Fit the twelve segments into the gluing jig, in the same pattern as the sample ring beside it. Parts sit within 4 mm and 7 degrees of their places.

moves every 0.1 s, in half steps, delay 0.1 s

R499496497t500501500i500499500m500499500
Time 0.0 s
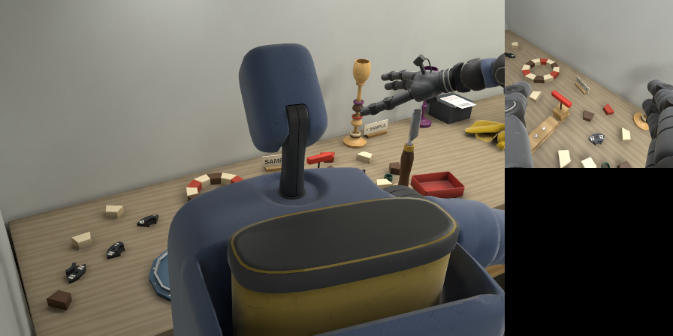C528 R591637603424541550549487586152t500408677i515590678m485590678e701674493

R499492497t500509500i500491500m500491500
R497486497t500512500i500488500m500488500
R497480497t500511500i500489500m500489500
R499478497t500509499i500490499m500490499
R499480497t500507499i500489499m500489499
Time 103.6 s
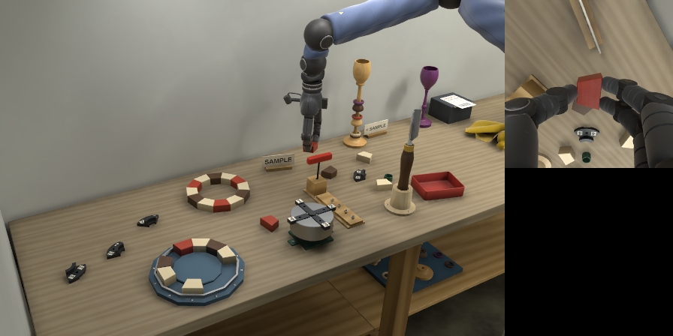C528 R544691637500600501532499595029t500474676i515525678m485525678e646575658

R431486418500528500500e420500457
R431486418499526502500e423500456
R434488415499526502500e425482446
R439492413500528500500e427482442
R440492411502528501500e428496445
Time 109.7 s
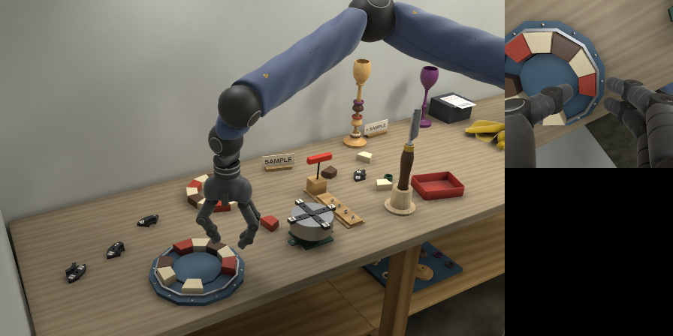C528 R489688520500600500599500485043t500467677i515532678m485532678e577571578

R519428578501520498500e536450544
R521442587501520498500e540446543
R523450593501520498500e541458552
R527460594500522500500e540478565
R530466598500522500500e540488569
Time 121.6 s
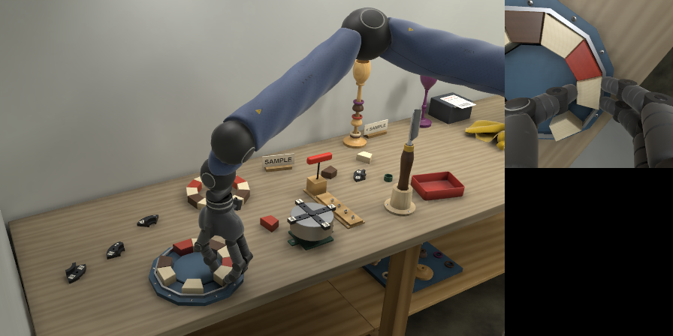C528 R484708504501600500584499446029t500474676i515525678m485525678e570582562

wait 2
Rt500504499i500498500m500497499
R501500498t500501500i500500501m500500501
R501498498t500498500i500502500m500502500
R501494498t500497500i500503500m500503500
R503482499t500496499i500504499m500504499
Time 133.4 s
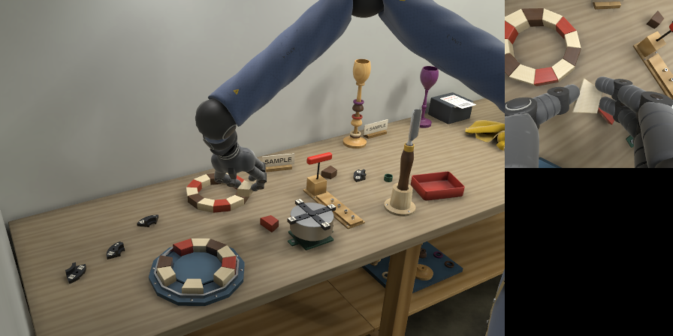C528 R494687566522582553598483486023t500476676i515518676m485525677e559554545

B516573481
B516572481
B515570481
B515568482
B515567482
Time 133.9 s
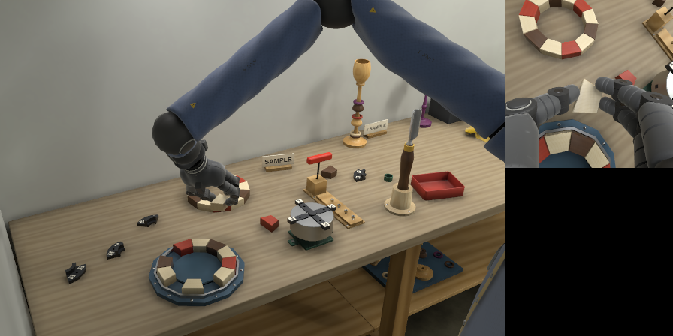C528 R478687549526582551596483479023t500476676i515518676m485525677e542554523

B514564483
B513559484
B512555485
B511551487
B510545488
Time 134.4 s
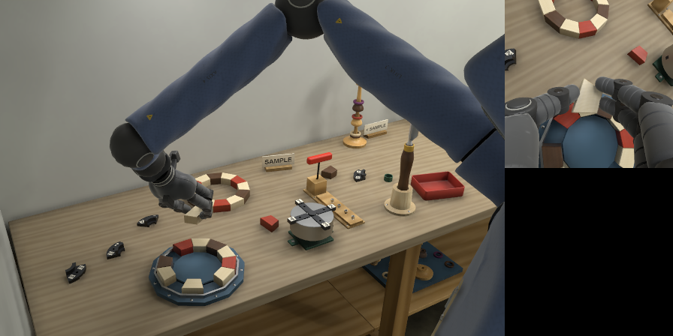C528 R463687536529582549595483474023t500476676i515518676m485525677e526554506

B508539489
B507534491
B506528493
B504521494
B503514496
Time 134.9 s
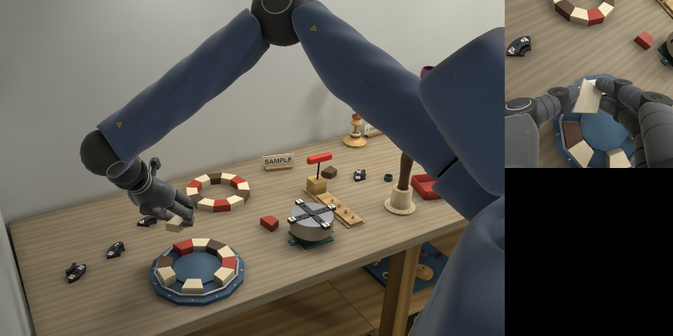C528 R454687528530582549594483470023t500476676i515518676m485525677e517554498

B502507498
hold
hold
hold
hold
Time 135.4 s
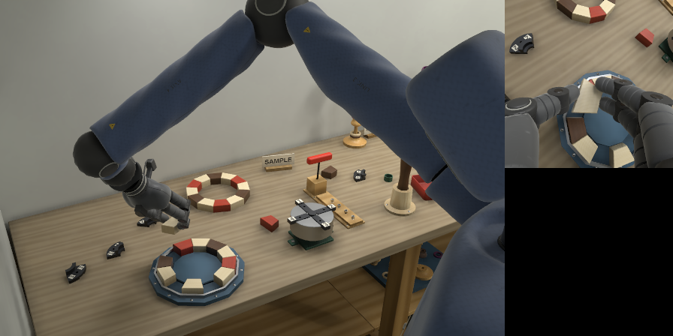C528 R453687528531582548594483470023t500476676i515518676m485525677e516554497

R498498495
R489502491e479502478
R480512487499500497500e463504460
R480534485e459526469
R489556491499500497500e465548491
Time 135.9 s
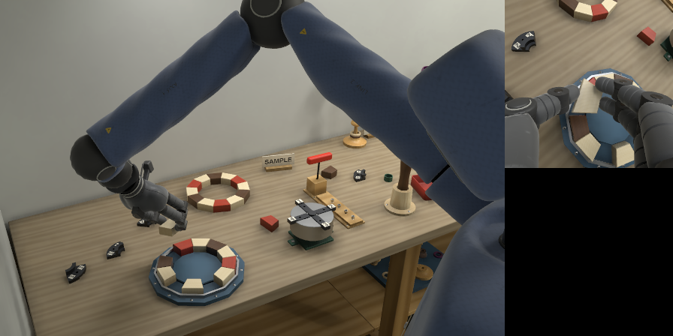C528 R450689526532582548594482470023t500476676i515518676m485525677e510555491

R497554497497500497500e473548502
R499536497
R500516496
hold
hold
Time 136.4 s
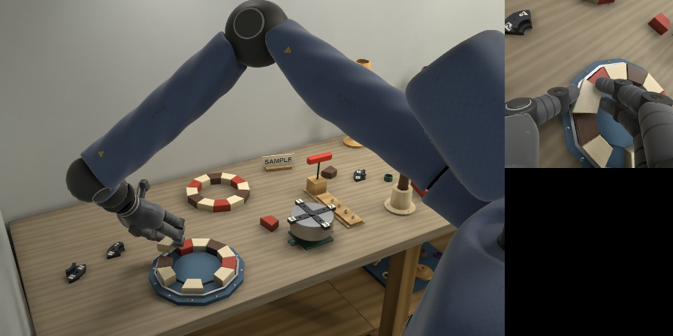C528 R449700526533582547593479470023t500476676i515518676m485525677e507562491

hold
R500502500
R500508500
R500514500
R502516496
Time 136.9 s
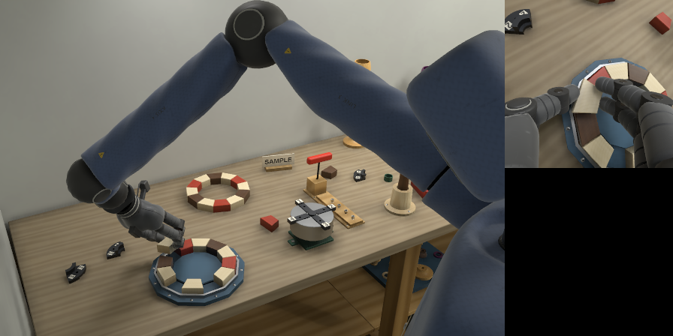C528 R449701526533582547593480470023t500476676i515518676m485525677e506563492

R507516494
R510514491
R508512492
R502512494
R501512498
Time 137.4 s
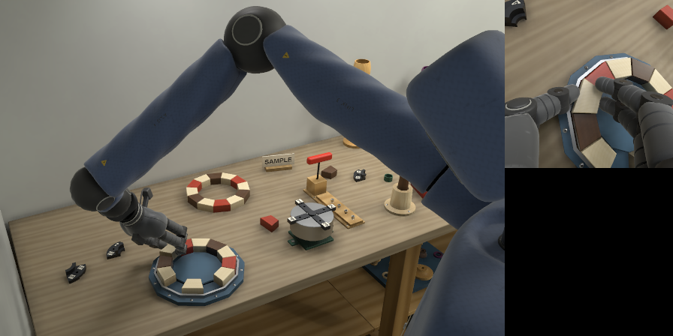C528 R450706525533582547593480470023t500476676i515518676m485525677e506565493

R501508498
R501502498
hold
hold
Rt500503499m500496499
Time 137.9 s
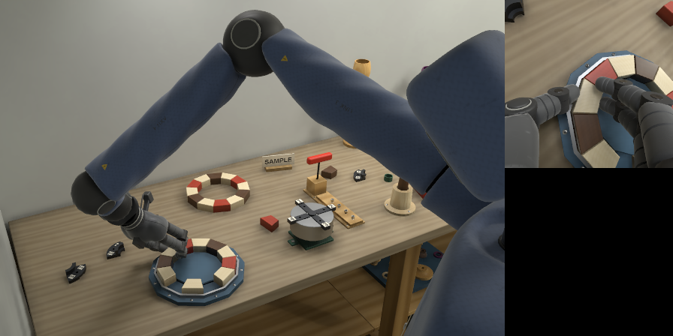C528 R450708525533582547593480470023t500476676i515518676m485525677e506567493

R499496497t500501500m500499500
R499494497t500498500i500502500m500501500
R501490498t500497500i500503500m500503500
R502480496t500496500i500505500m500504500
R502468496500502500500t500494500i500509501m500506500
R506462501497510501500t500494500i500509501m500504500
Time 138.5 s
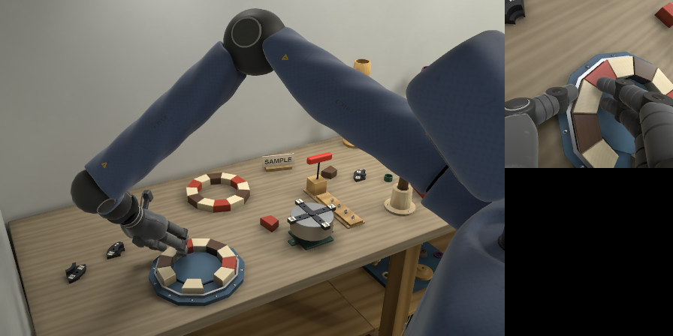C528 R450706525533582547593480470030t500473676i515521676m485529678e507564493

R513464506497518503500i500508501m500502500
R522472514496526505500t500497500i500506501m500501500
R529478519493534506500i500504501
R534484521492536508500i500503501e531506539
R537488520492536508500
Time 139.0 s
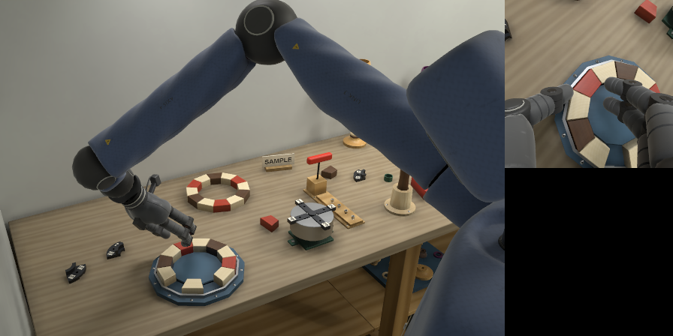C528 R456698528539585535585482451042t500467676i515531678m485532678e514562501

R537490520495536507500
R536490522495536507500e533502534
R536492522496536509500e531490524
R539492521496536509500e542494533
R539494521496536509500
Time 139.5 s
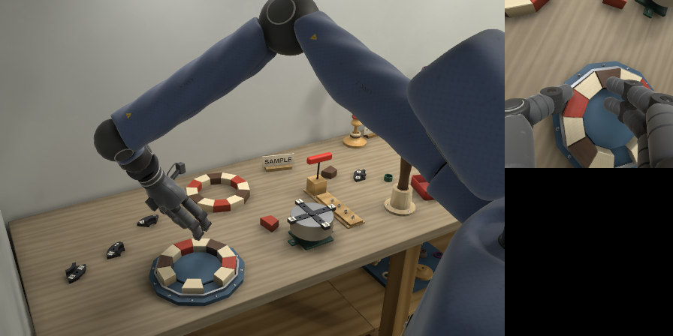C528 R466697534540590518566485426043t500467676i515532678m485532678e526560510

R538494523496536509500
R539496521498536510500
R539496521499536508500
R540496519499534508500
R539496521500536511500
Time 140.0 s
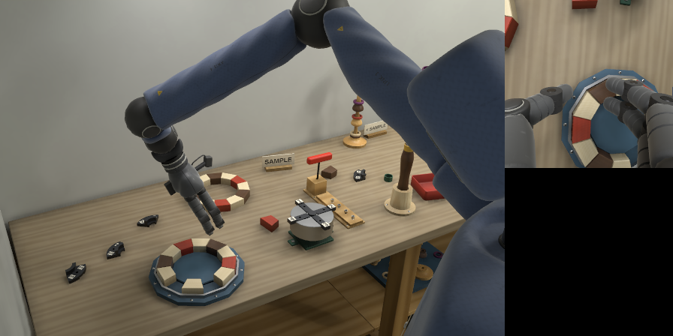C528 R475696540536593504542487410043t500467676i515532678m485532678e539562521

R539496521500536511500
R539496521501536509500
R538496518502534510500e565514537
R538496518502536510500e572512535
R540496519502536510500
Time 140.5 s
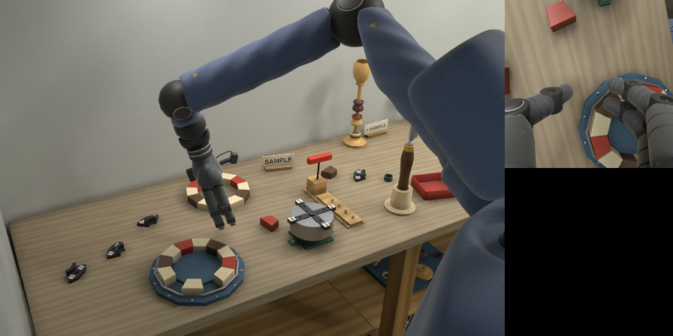C528 R486696546526596493508491401043t500467676i515532678m485532678e564565535

R541498522502536510500
R540498519505534509500
R538498518505534509500
R538498518505536509500e577532529
R538500518505536509500e578536527
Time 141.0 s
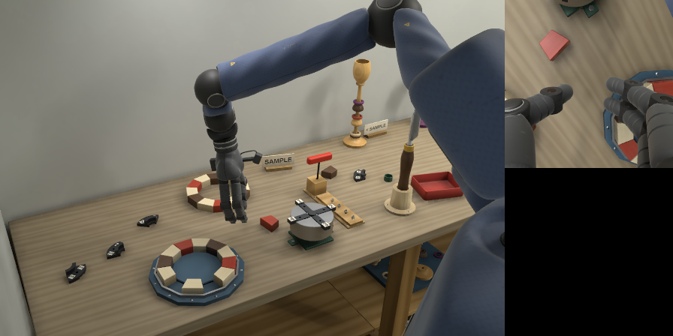C528 R495697551516598490479494402043t500467676i515532678m485532678e581568541

R540502519506536507500e572528520
R538502518508536508500
R538502518508534508500
R538504518508534506500
R537508516508536506500
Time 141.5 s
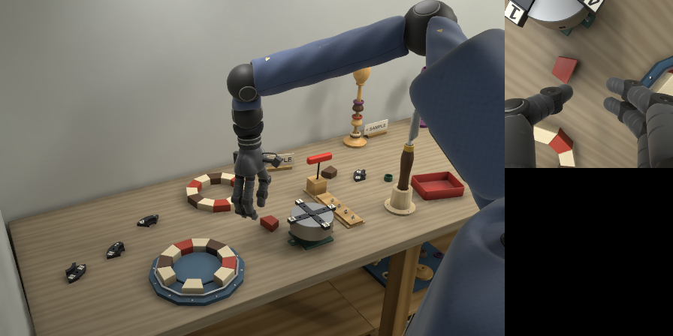C528 R507698558505600493446497416043t500467676i515532678m485532678e605576547

R535510515508536506500
R529514513507530503500
R522514509506524502500e524516504
R512514503506518502500e516512503
R506510501504514502500e510510502
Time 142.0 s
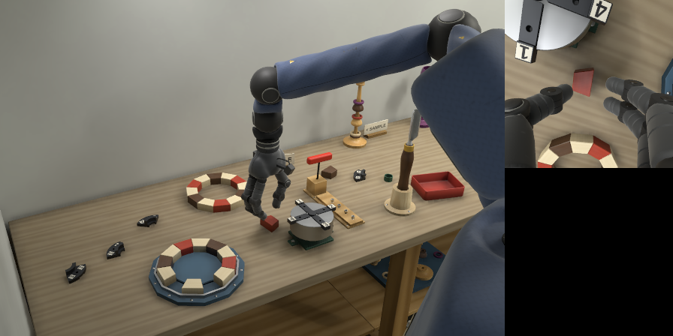C528 R514702562501600498425499434043t500467676i515532678m485532678e615580548

hold
R501498498
hold
hold
R504512500
R506526502502502501500
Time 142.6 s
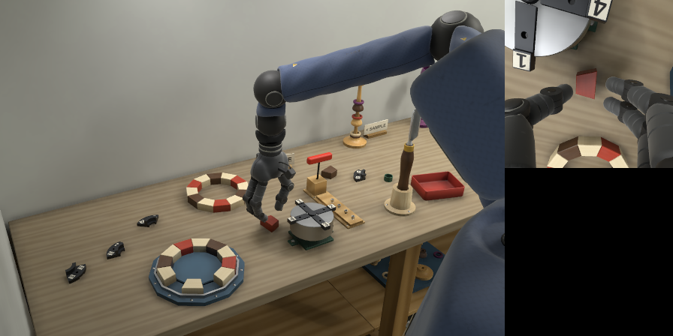C528 R515704562500600499422500438043t500467676i515532678m485532678e616581548

R506532502t500503500i500498500m500498500
R503528499i500497500m500497500
R501518498t500511500i500489500m500489500
R499510497t500502500i500498500m500498500
Rt500501500i500498500m500498500
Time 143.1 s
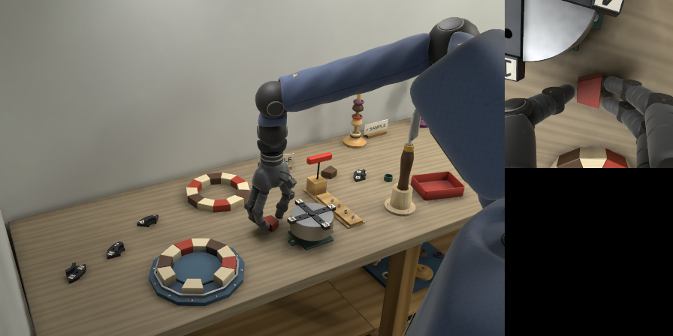C528 R515711563500600500421500438031t500473676i515527678m485527678e615585549

Rt500501500i500499500m500499500
Rt500505499i500496499m500496499
Rt500508498i500494498m500494498
Rt500508498i500494498m500494498
R502496496
R502494496
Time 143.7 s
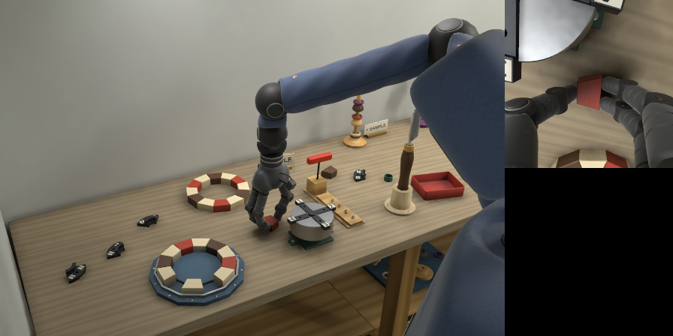C528 R515712563500600500421500438029t500474676i515525678m485525677e615585549

R501480498
R498462495500498500500
R489446484500496500500e496474494
R478438471500492500500
R460442450500490500500
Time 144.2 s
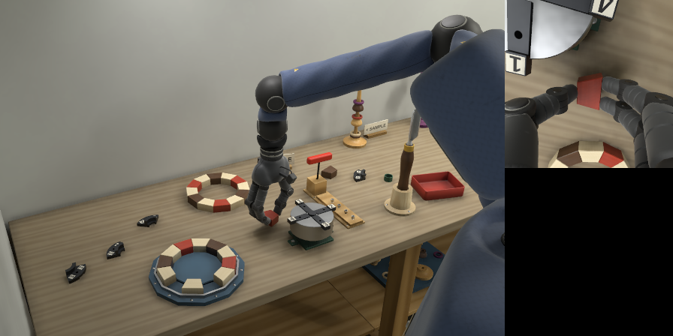C528 R514704561499600500422500437029t500474676i515525678m485525677e615580548

R448454434501490498500
R438466426501490498500e436476492
R434476421500488500500e432476490
R434484420498488499500e431484492
R437490419498488499500e431490492
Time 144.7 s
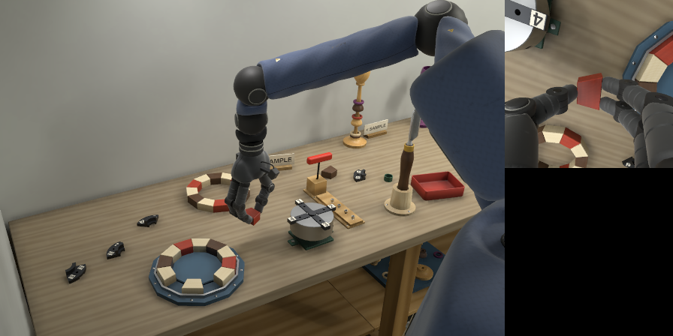C528 R498694544500600501429500429029t500474676i515525678m485525677e599573545

R434494420499490502500e429492489
R434496420499490502500
R434496420500488500500
R434498420500488500500
R434500420499490502500e422498479
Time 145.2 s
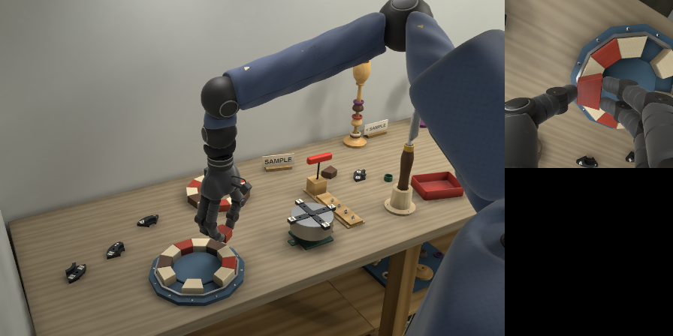C528 R482694525500600500436500423029t500474676i515525678m485525677e583571542

R434502420497490501500e423498478
R434506420498488499500e419504476
R437510423500488500500e420508474
R444514432499490502500e431512477
R455516444499492502500
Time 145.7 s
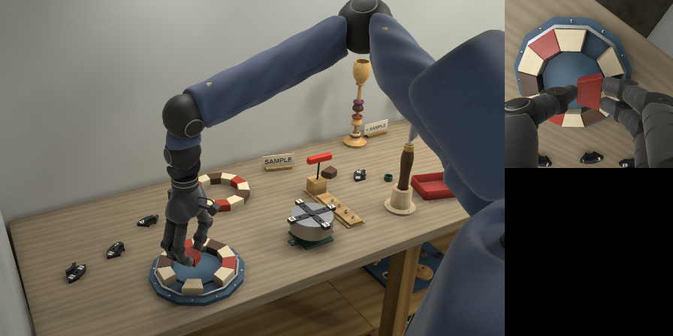C528 R463696502500600500445500416029t500474676i515525678m485525677e557570534

R471520461499494502500
R483520478
R493510491
hold
hold
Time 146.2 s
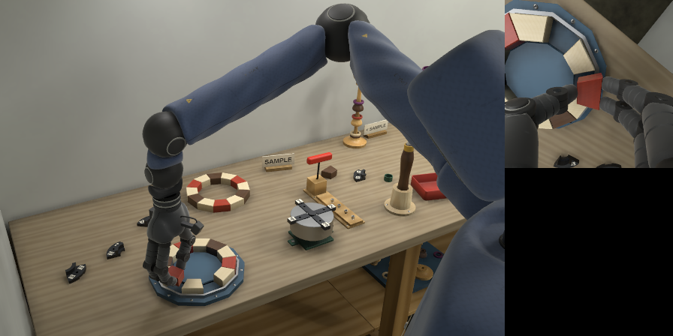C528 R457701496500600499448499414029t500474676i515525678m485525677e551573532

R501498498500498500500
R501498498
hold
hold
hold
R501496498502502501500
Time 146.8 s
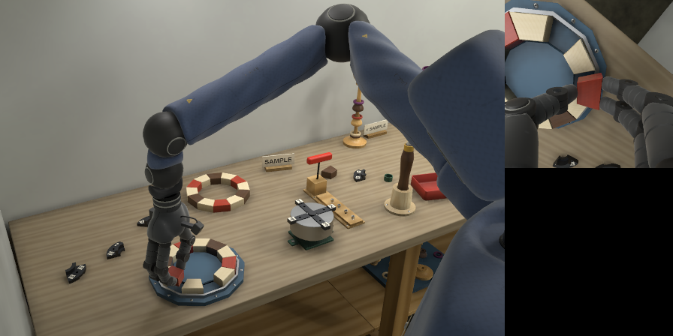C528 R457701496500600499449499414029t500474676i515525678m485525677e551573532

R502498501502504501500
R502502501
R500508500
R501514498
R501518498
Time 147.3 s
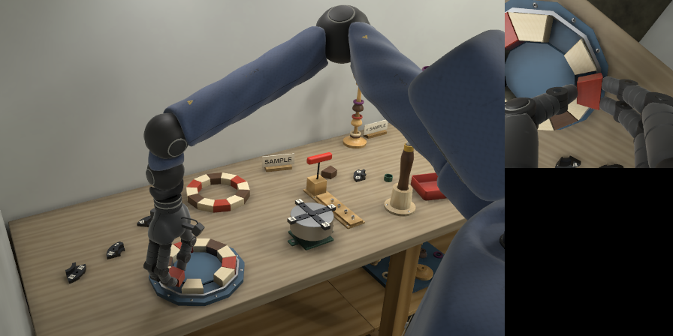C528 R457702496499600500448500415029t500474676i515525678m485525677e551574533

R504516502
R506512507
R505512504
R503512499
R501512498
